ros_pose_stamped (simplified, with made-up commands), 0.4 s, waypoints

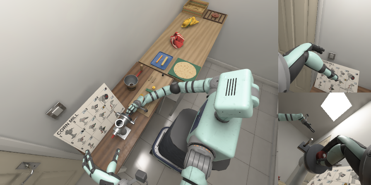R 467 173 178, 1 100 0, 8 0 100, 24, tips 10 13 104, 14 49 105, 3 50 105. L 370 419 515, 61 -61 -50, -77 -60 -22, 81, tips 13 10 103, 18 -89 104, 3 -89 105. Base. Camera 244 391 982, 27 -43 -86, -85 -53 0
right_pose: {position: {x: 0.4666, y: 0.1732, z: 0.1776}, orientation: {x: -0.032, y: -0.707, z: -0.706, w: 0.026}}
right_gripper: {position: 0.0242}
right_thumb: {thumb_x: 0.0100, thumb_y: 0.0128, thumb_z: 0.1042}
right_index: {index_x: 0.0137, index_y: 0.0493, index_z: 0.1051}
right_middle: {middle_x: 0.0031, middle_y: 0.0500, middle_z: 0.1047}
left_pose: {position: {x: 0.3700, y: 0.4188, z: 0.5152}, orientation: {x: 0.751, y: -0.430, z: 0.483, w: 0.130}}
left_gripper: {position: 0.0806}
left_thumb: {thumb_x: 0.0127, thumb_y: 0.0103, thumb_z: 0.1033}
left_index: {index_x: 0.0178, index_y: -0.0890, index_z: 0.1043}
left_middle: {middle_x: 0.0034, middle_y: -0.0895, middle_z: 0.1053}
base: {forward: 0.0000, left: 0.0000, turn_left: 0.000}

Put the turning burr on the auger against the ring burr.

right_pose: {position: {x: 0.4662, y: 0.1731, z: 0.1777}, orientation: {x: -0.031, y: -0.707, z: -0.706, w: 0.026}}
right_gripper: {position: 0.0265}
right_thumb: {thumb_x: 0.0103, thumb_y: 0.0108, thumb_z: 0.1042}
right_index: {index_x: 0.0136, index_y: 0.0509, index_z: 0.1051}
right_middle: {middle_x: 0.0029, middle_y: 0.0514, middle_z: 0.1046}
left_pose: {position: {x: 0.3698, y: 0.4186, z: 0.5153}, orientation: {x: 0.752, y: -0.431, z: 0.483, w: 0.130}}
base: {forward: 0.0000, left: 0.0001, turn_left: 0.000}
